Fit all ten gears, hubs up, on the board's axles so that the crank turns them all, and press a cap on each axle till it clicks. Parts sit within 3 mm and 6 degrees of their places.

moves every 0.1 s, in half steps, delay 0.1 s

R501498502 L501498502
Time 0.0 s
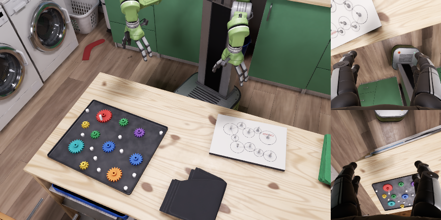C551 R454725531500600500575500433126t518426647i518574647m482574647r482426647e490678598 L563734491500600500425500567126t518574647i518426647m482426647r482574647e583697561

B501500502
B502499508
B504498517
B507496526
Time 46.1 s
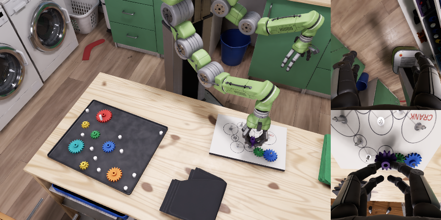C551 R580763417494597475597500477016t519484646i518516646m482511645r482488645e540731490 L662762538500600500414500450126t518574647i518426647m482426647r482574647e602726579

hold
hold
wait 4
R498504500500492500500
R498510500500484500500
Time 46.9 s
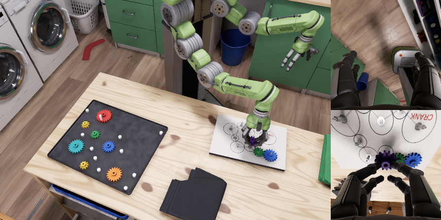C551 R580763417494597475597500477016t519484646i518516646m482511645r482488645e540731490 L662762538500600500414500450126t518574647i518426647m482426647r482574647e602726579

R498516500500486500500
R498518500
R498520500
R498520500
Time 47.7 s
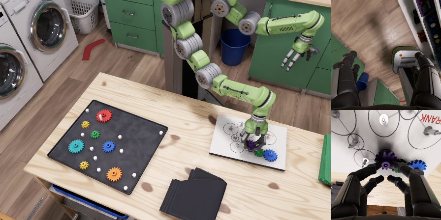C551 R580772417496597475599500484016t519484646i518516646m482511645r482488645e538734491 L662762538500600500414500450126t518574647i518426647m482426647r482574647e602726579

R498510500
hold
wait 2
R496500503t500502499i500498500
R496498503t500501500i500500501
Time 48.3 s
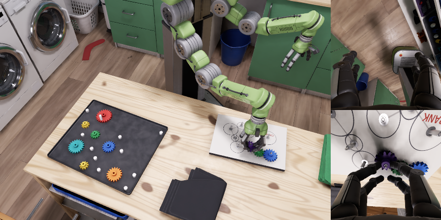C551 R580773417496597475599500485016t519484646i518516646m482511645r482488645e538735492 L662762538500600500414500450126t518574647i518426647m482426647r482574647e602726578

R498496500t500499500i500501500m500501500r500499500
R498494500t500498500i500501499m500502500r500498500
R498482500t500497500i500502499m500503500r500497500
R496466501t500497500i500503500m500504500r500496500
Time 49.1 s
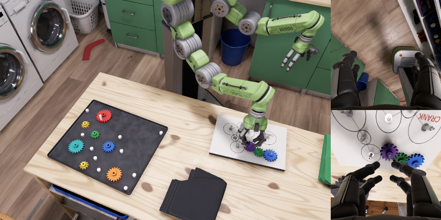C551 R576762416496597474599500484025t519479647i518520646m482518645r482482645e538732490 L662762538500600500414500450126t518574647i518426647m482426647r482574647e602726579

R392482485502508500500r500498501
R386492484502508502500
R386498484500508502500
R388498484500508502500
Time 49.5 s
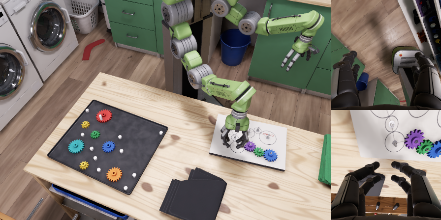C551 R554758413495597475598500479026t519479647i518520646m482520646r482480646e529733490 L662762538500600500414500450126t518574647i518426647m482426647r482574647e602726578

R388498486500508500500
R390498486500508500500
R390500486500508502500
R390498484500510502500
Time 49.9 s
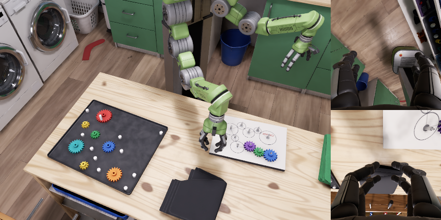C551 R532758410494597475597499474026t519479647i518520646m482520646r482480646e518736490 L662762538500600500414500450126t518574647i518426647m482426647r482574647e602726578

R388500486500510502500
R388500486500508500500
R390500486500506500500
R390498486500508502500
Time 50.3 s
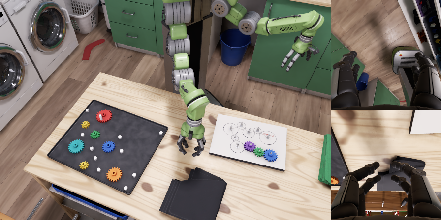C551 R509758406493597476595499468026t519479647i518520646m482520646r482479646e509736489 L662762538500600500414500450126t518574647i518426647m482426647r482574647e602726578

R390498486498508502500
R390496486498508502500
R388498486500508500500
R390496486500508500500
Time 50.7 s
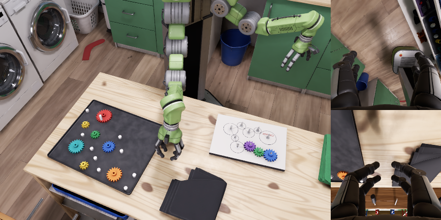C551 R486758403491597476593500463026t519479647i518520646m482520646r482479646e500735486 L662762538500600500414500450126t518574647i518426647m482426647r482574647e602726578

R390498486498508500500
R392498485498508502500
R393498487498508502500
R391496488498508502500
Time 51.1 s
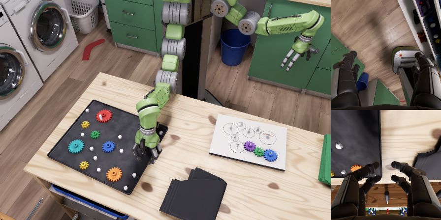C551 R463759399490597477591500458026t519479647i518520646m482520646r482479646e490731482 L662762538500600500414500450126t518574647i518426647m482426647r482574647e602726578

R391500488498508500500
R393504487498508500500
R401514488498506502500
R413526488498506502500
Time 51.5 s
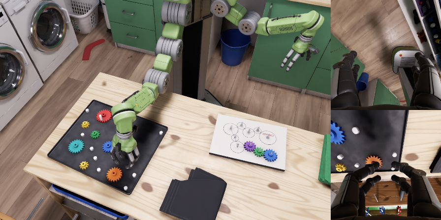C551 R441760396488597478588500453026t519479647i518520646m482520646r482479646e478725478 L662762538500600500414500450126t518574647i518426647m482426647r482574647e602726578

R438536492
R463540496498504500500
R482534501
R494522501
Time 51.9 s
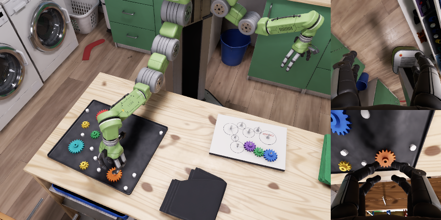C551 R428767395488597478587500450026t519479647i518520646m482520646r482479646e472721476 L662762538500600500414500450126t518574647i518426647m482426647r482574647e602726578

R500510502
R502502502
hold
hold
hold
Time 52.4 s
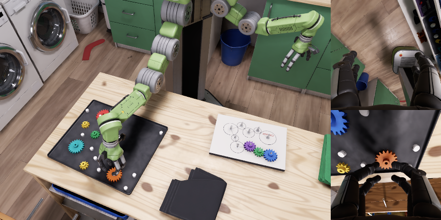C551 R428770394487597478587500450026t519479647i518520646m482520646r482479646e471722476 L662762538500600500414500450126t518574647i518426647m482426647r482574647e602726578

hold
hold
R505496503
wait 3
R494512489
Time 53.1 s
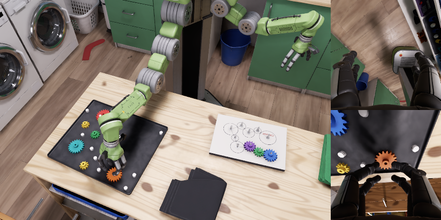C551 R429770395487597478587500450026t519479647i518520646m482520646r482479646e472722476 L662762538500600500414500450126t518574647i518426647m482426647r482574647e602726578

R488526476
R489532480
R494528489t500503500i500498500m500499500r500502500
R498522498t500505500i500496500m500496500r500505500
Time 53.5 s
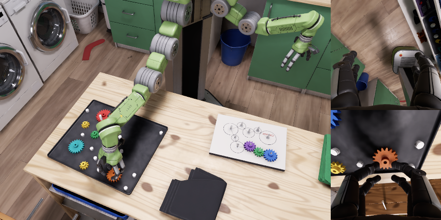C551 R427774391488597478587500450026t519479647i518520646m482520646r482479646e470718473 L662762538500600500414500450126t518574647i518426647m482426647r482574647e602726578

R500512502t500505500i500496500
R501506504i500496500m500496500r500504500
Rt500502499i500497499r500503499
Rt500503499i500495499m500497499r500504499
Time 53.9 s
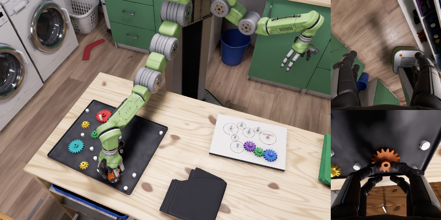C551 R426778390487597478587500450018t519484647i518517647m482517646r482484646e470718473 L662762538500600500414500450126t518574647i518426647m482426647r482574647e602726578

Rt500504499m500497499r500504499
Ri500495499
hold
R503496504
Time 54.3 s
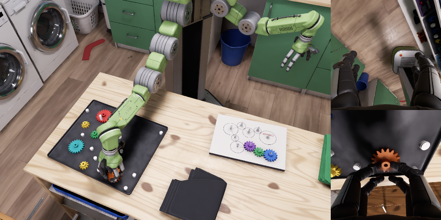C551 R426778390487597478587500450016t519484647i518517647m482513645r482488645e470718473 L662762538500600500414500450126t518574647i518426647m482426647r482574647e602726578

R503488504
R500472502
R500452500
R511434504500498500500
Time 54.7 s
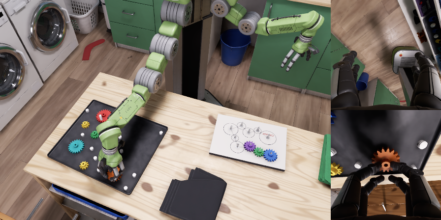C551 R426774390487597478587500450016t519484647i518517647m482513645r482489645e470719473 L662762538500600500414500450126t518574647i518426647m482426647r482574647e602726578

R524426508500496500500
R544434511500492500500
R565452514500490500500
R580472517502488500500
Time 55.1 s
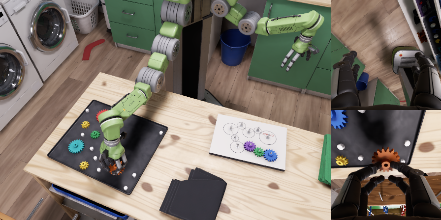C551 R433761392488596477589500454016t519484647i518517647m482513645r482489645e472719473 L662762538500600500414500450126t518574647i518426647m482426647r482574647e602726578

R586484516502486500500
R586492518502484500500
R586496518502484500500
R586498520502486500500
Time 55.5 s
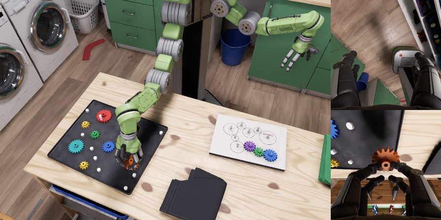C551 R450758395490596476593501463016t519484647i518517647m482513645r482489645e480725477 L662762538500600500414500450126t518574647i518426647m482426647r482574647e602726578

R588500518500486498500
R588500518500486498500
R588500518502484500500
R586498518502484500500
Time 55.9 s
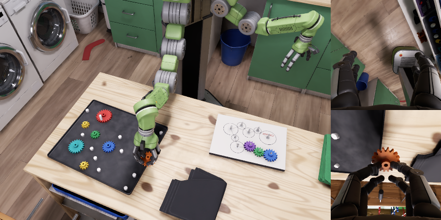C551 R468759398492596475596500472016t519484647i518517647m482513645r482489645e489731481 L662762538500600500414500450126t518574647i518426647m482426647r482574647e602726578

R586498520502486500500
R584498521500486498500
R586498518500486498500
R584498519500486500500
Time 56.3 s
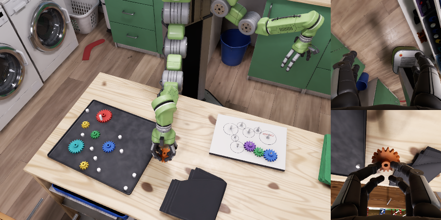C551 R485759402495596474598500483016t519484647i518517647m482513645r482489645e496734485 L662762538500600500414500450126t518574647i518426647m482426647r482574647e602726578

R584498519502486500500
R586500518502484500500
R586500518500484498500
R584498519500486498500
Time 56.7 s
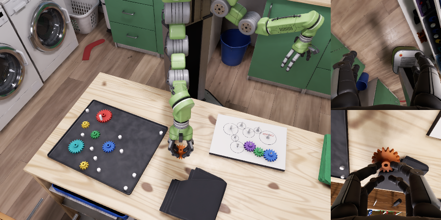C551 R503759405497597474600501493016t519484647i518517647m482513645r482489645e503736488 L662762538500600500414500450126t518574647i518426647m482426647r482574647e602726578

R584498519500486500500
R584498519500486500500
R586498518500486500500
R584498519502486498500
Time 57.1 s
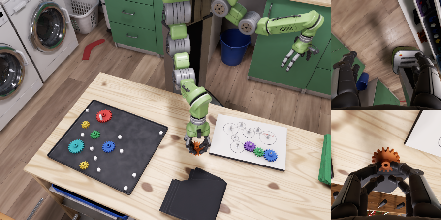C551 R521759408500597474600501503016t519484647i518517647m482513645r482489645e510737490 L662762538500600500414500450126t518574647i518426647m482426647r482574647e602726578

R584498519502484498500
R584498519500484498500
R584498519500486500500
R584498521500486500500
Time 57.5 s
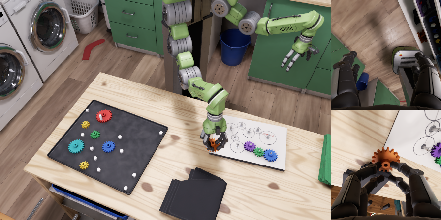C551 R539759412503597474599500514016t519484647i518517647m482513645r482489645e517737492 L662762538500600500414500450126t518574647i518426647m482426647r482574647e602726578

R584500521500486500500
R584502519500486498500
R580504517500486498500
R572510517500486498500
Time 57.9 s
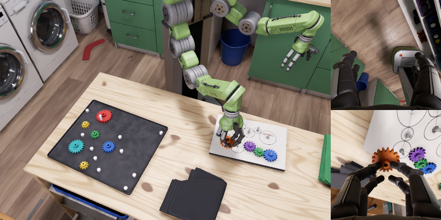C551 R557759415505597475597500523016t519484647i518517647m482513645r482489645e524736492 L662762538500600500414500450126t518574647i518426647m482426647r482574647e602726578

R561514514500488498500
R538516510
R519514507i500494498
R505508503500498500500
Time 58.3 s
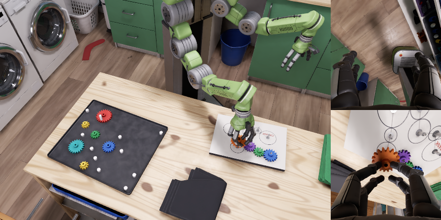C551 R568762418507597476596500529016t519484647i518517647m482513645r482489645e529736493 L662762538500600500414500450126t518574647i518426647m482426647r482574647e602726578

R500502502
hold
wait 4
R496498501
hold
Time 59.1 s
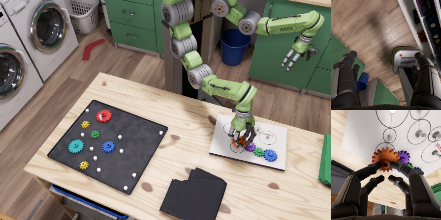C551 R568763418508597476595500530016t519484647i518517647m482513645r482489645e529737493 L662762538500600500414500450126t518574647i518426647m482426647r482574647e602726578

hold
R498500502
hold
hold
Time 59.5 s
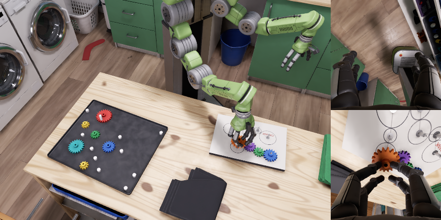C551 R568763418508597476595500530016t519484647i518517647m482513645r482489645e529737493 L662762538500600500414500450126t518574647i518426647m482426647r482574647e602726578

R498504500500494500500
R498510500500488500500
R498514500500490500500
R498516500
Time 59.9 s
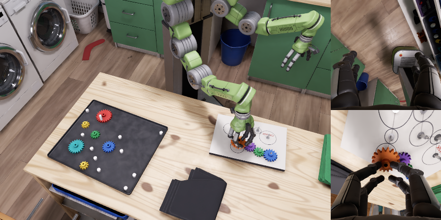C551 R568765418509597476594500535016t519484647i518517647m482513645r482489645e528737493 L662762538500600500414500450126t518574647i518426647m482426647r482574647e602726578

R498518500
R498522502
R498524502
R498524502
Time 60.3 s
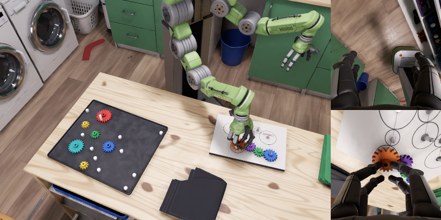C551 R568769417509597476593500536016t519484647i518517647m482513645r482489645e528739494 L662762538500600500414500450126t518574647i518426647m482426647r482574647e602726578

R498522500
R498518500
R498510502
hold
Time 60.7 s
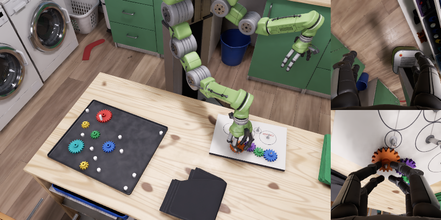C551 R568773417509597476593500536016t519485647i518516646m482513645r482489645e527741495 L662762538500600500414500450126t518574647i518426647m482426647r482574647e602726578

hold
R498502500t500502500i500496499
R498498500t500501500i500499500
Rt500499500i500501500m500501500r500499500
R498494502t500499500i500501500m500502500r500498500
R498480502t500498500i500502500m500503500r500497500
R496464501t500497500i500502500m500503500r500497500
